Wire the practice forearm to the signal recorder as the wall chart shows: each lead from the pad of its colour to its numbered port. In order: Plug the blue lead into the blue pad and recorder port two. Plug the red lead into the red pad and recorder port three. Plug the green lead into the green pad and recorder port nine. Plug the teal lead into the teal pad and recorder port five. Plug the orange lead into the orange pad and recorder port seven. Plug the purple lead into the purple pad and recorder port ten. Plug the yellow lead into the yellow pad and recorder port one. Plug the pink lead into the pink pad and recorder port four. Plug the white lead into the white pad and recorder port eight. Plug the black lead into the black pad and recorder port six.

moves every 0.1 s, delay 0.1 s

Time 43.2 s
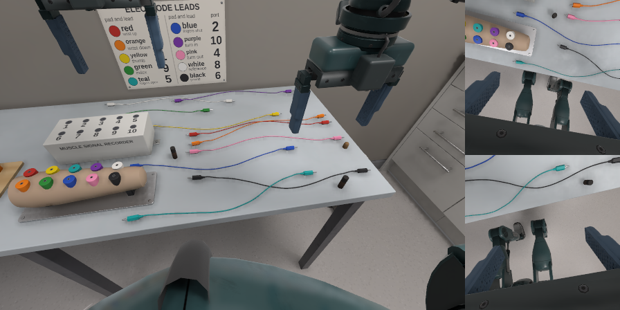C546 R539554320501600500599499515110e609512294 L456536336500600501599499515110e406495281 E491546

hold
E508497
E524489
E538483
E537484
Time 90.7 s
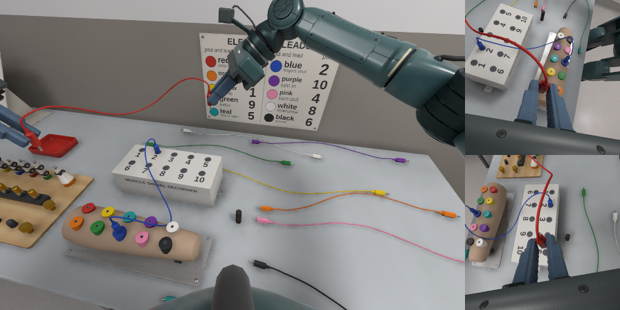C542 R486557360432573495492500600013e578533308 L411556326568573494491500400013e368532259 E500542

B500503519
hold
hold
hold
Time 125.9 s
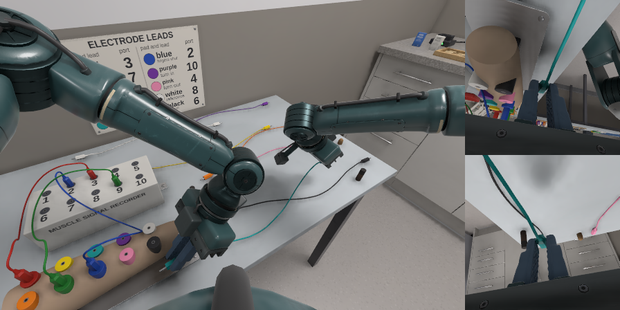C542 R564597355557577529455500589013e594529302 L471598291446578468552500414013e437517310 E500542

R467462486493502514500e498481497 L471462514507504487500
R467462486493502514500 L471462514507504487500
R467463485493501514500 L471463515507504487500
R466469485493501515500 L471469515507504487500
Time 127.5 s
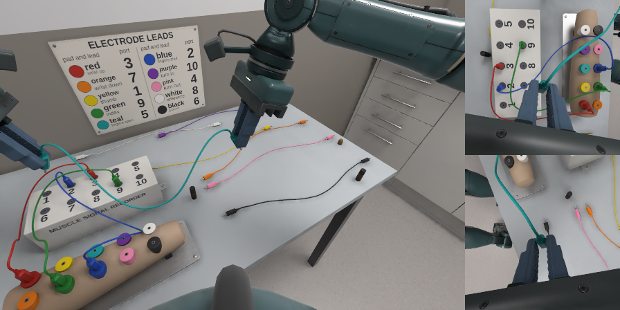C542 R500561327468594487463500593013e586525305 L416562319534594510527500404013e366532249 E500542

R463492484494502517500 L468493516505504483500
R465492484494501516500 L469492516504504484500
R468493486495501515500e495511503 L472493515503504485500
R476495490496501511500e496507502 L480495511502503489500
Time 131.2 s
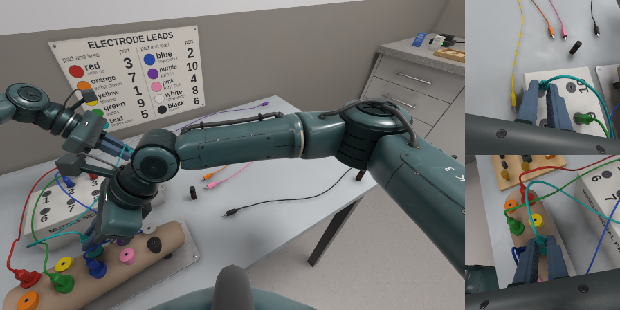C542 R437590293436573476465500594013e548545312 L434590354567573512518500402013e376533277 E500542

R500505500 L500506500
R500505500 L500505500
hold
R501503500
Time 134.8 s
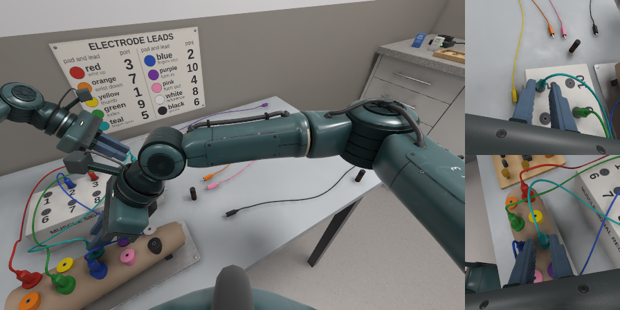C542 R440587294436573476466500594020e551543312 L431587354567573512518500402020e375533276 E500542

R531480518504499491500e518478500 L510480495498499509500e503484501
R541490525505499487500e520480499 L514491493497499512500
R547496528505499485500e521482498 L517494494497500514500
R549498530506499484500e522479496 L518498493497500515500
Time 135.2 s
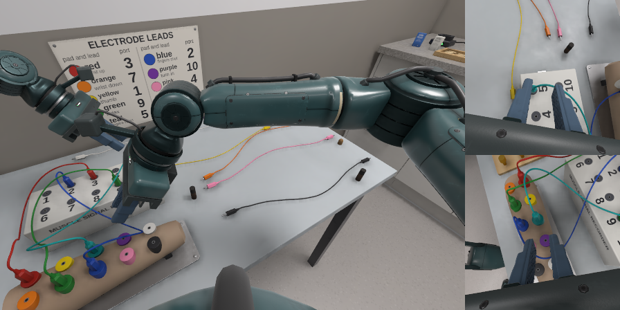C542 R456578303449584481465500594020e562532312 L436578351555583510519500402028e378524277 E500542

R550499531506499484500 L518498492497500515500
R550499530506500484500 L518498492497499515500
R551499530506500484500 L518498492497499515500
R551499531506499483500e515483494 L518499492496500515500
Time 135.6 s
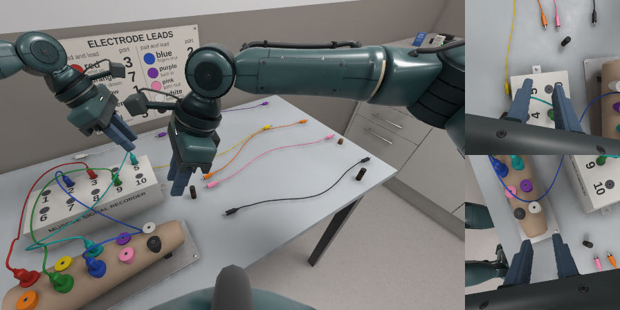C542 R475576315467594488464500593028e569526310 L443577348537593508520500402028e382518281 E500542

R550499531506499483500e512483494 L517498493497500515500
R550499531507499484500e512486494 L517498493497499516500
R550500530507499484500e512489494 L518498492497499515500
R550499531506500484500e510490494 L518498492497500515500
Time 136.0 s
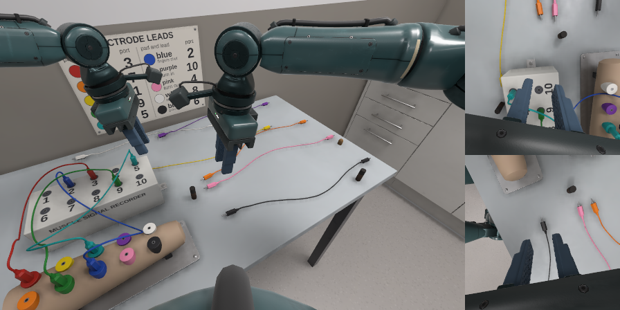C542 R498576328491600496463500593028e576520307 L451576344514599503521500402028e393509289 E500542

R550499530506500484500e508491495 L518498492496500515500
R550498530507499484500 L518498493496500515500
R550499531507499484500 L519498493497500515500
R550499531507500484500 L518499492497499515500
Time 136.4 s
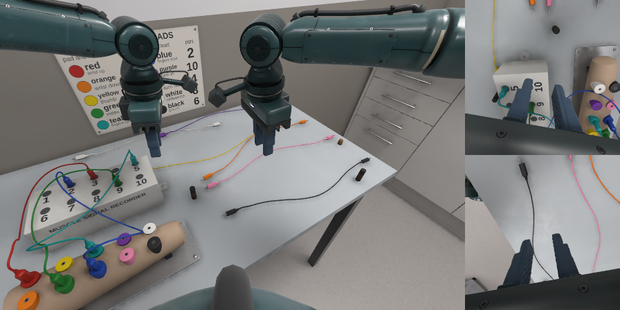C542 R520575341515599506462500593028e580516305 L459576341491600498521500402028e408502296 E500542

R550499530507499484500e506494496 L518499492496499515500e542491511
R550498530507499484500e505494496 L518498493496500515500
R550498531507499484500e504497497 L519497493497500515500
R550499531507499484500e504499498 L518498493497499515500
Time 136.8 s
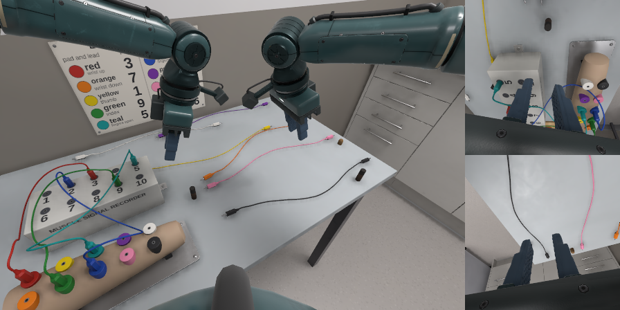C542 R542574354537591515461500592028e583514303 L467575337468595493522500402028e427499301 E500542

R550499530507500484500e504501499 L518498493496499515500
R548498529507500484500e503503500 L518498493496500514500
R547499528507499485500e503503500 L517499492497500513500
R538499524506499488500e502503500 L514499494498500511500
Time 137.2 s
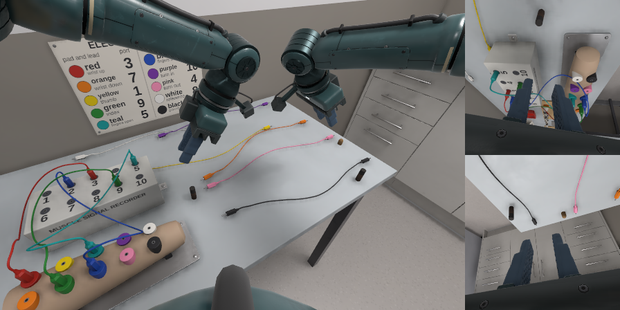C542 R564573368558578524461501592028e585514302 L475574334448584488523500403028e445500303 E500542

R526499517504499492500e500502501 L510499496498500508500
R514500510502499495500 L506499498499500505500
R506500504 L502500499
hold
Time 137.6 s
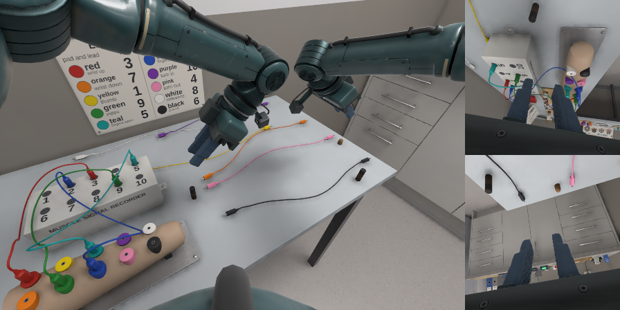C542 R577572375567568529460501592028e586515302 L480574332437577485523500403028e455503303 E500542

hold
hold
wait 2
B503497503
B508491508
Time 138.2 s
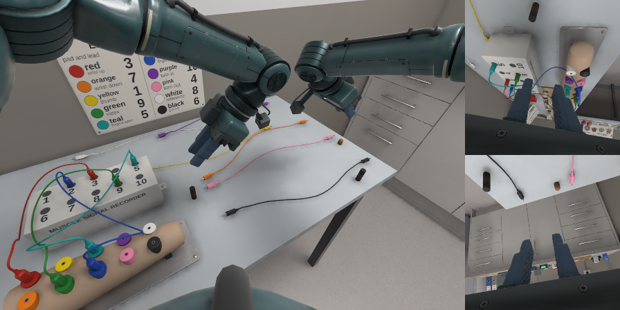C542 R577572375568568529460501592028e586515302 L480574332437576486523501403028e456503303 E500542

B513485514
B518479520
R500501500 B523475524
B526471527
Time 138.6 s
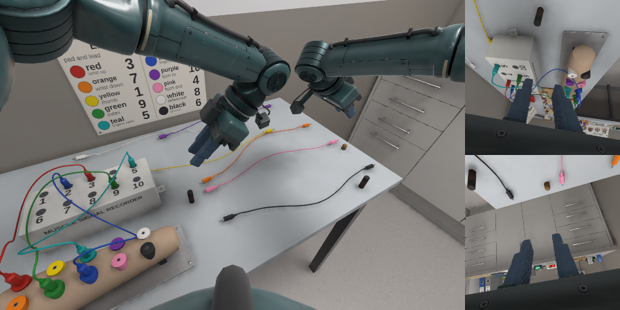C542 R577572376568568529460501592028e586515303 L480574332437577486523501403028e456503304 E500542

B528469530
B530467532
B531466532
B530467532
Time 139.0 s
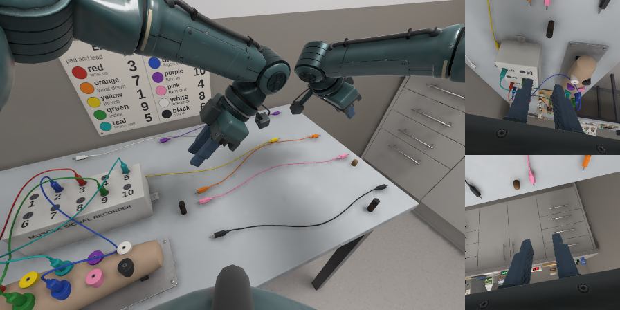C542 R577572375568568529460501592028e586516303 L480574332437577486523501403028e456503304 E500542

B528469530
B526472528
B522476524
B518479520
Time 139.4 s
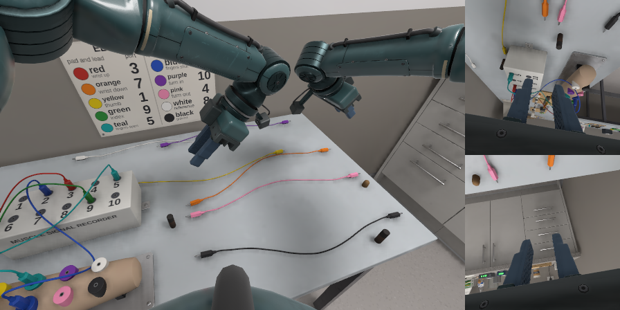C542 R577572375568568529460501592028e585515302 L480574332437576486523500403028e455503303 E500542

B513484514
B508491509
hold
hold
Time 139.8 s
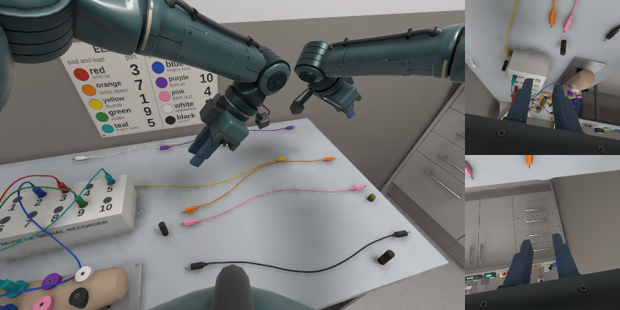C542 R577572375568568529460501592028e585515302 L480574332437576485523500403028e455503303 E500542

hold
hold
hold
hold
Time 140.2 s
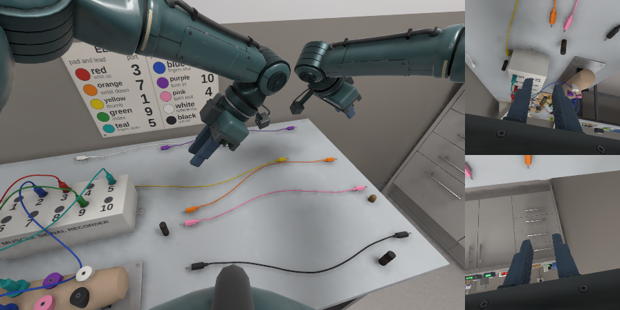C542 R577572375568568529460501592028e586515302 L480574332437576486523501403028e456503303 E500542

R500501500 L500501500
R500508500 L500508500
R500518500 L500517500
R500532499 L500529500
R500543499 L500540499e506520508
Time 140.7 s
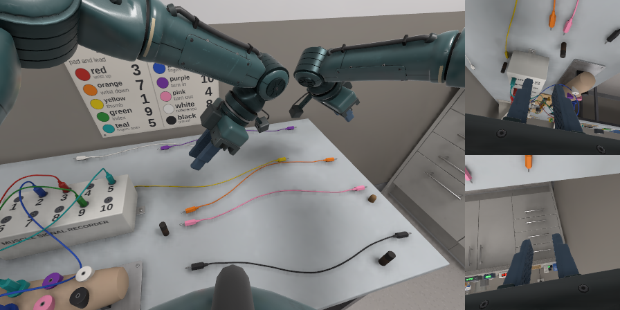C542 R577576375568568529460501592028e586517303 L480577332437576485523500403028e456505305 E500542

R501551499 L501547499e504529511
R501552499500501500500e499535507 L501549500e501537513
R500548499e498534505 L500545500e499534510
R501541499e496525504 L500538499500501499500e498532508
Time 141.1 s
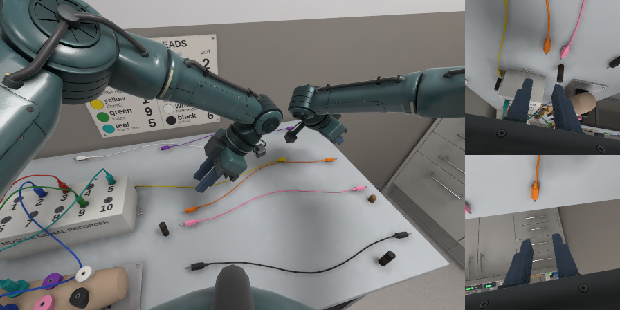C542 R577597375568568529460501592028e585530306 L480597332437576485523500403028e457518309 E500542

R500527500 L501526499e497523505
R500516500 L500516500
R500507500
L500502500
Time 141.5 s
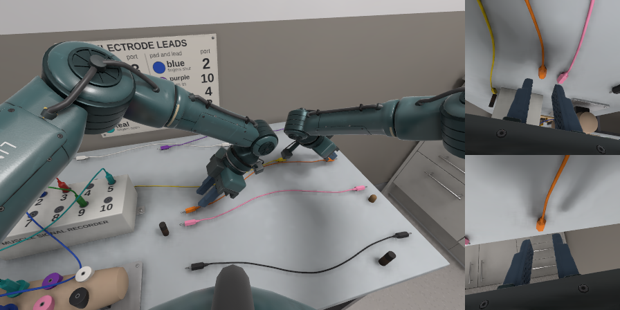C542 R577610375568568528461501592028e583538308 L480609332437577486523500403028e457528312 E500542

hold
hold
R501502500500502501496 L496504499500501500496
R502505501500504501500 L491508498500502500500
R503508502500505500500 L487512497500502500500
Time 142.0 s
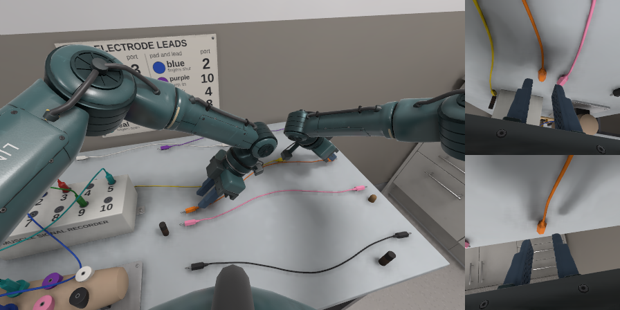C542 R577611375568568528462500592024e582538308 L480610332437577486522500402025e457529312 E500542

R505509503501506500500 L486514496499503500500
R507510503 L488514497e488511503
R508510503500501500500 L492512498e489514503
R505508501 L495509499
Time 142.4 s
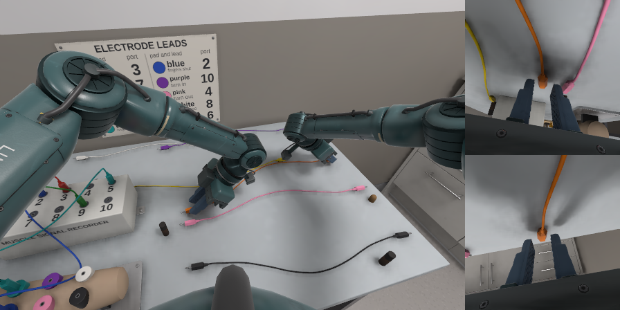C542 R580615377569568524468499595024e580543309 L474617330437577488519499402024e451533313 E500542

R502506500 L498506500
hold
hold
R500501501500500500476 L500503500500500500477
